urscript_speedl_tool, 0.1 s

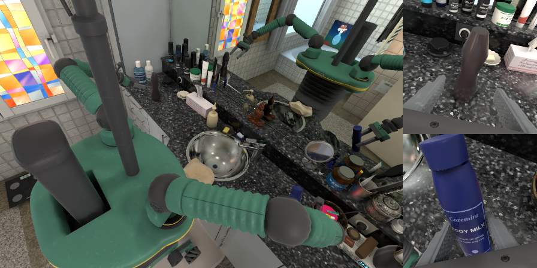R 457 809 345, 6 83 56, 99 0 -10, 52. L -346 762 1180, 66 54 53, 63 0 -78, 81. Base. Camera 1743, 6 72 69, 100 -9 0

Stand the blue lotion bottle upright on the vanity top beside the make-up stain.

speedl(in_tool([0.032, -0.041, 0.048, 0.02, 0.70, 0.01]), a=5) # right
rq_move(147) # right
speedl(in_tool([0.000, 0.000, 0.000, 0.00, 0.00, 0.00]), a=5) # left
rq_move(67) # left
set_base([0.000, 0.000, 0.00])
